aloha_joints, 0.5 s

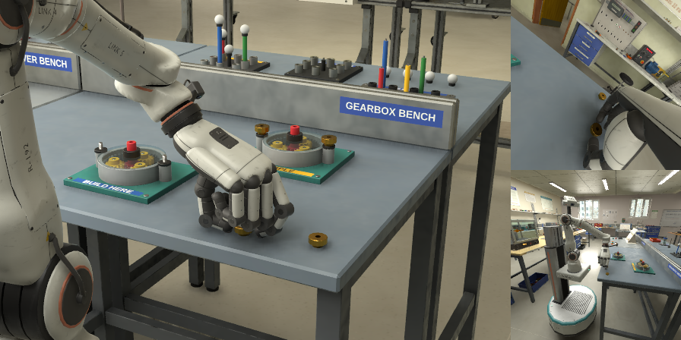R joints -17 -13 133 -67 84 90, 428 -44 -2, 1 -5 -100, 18 -98 5, 20, tips 23 37 154, 24 96 156, 9 62 105, -14 57 94, -31 55 85. Torso joints 328. Base. Camera -458 -687 536, 76 53 -36, 57 -82 0
[-0.290, -0.230, 2.320, -1.168, 1.474, 1.574, 0.15, 0.023, 0.037, 0.154, 0.024, 0.096, 0.156, 0.009, 0.062, 0.105, -0.014, 0.057, 0.094, -0.031, 0.055, 0.085, 0.328, 0.000, 0.000, 0.000]

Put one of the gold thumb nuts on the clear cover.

[-0.291, -0.229, 2.321, -1.170, 1.474, 1.576, 0.08, 0.024, 0.042, 0.154, 0.025, 0.088, 0.157, 0.009, 0.061, 0.105, -0.014, 0.057, 0.094, -0.030, 0.055, 0.085, 0.328, 0.000, 0.000, 0.000]
